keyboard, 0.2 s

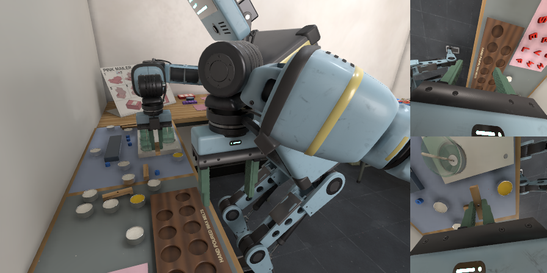R -173 340 714, 0 100 0, 97 0 24, 15. L 35 245 320, 0 100 0, -96 0 -27, 70. Base. Camera 408, -1 40 92, 100 2 0

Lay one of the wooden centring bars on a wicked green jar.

R> d2 r38 w25 x9
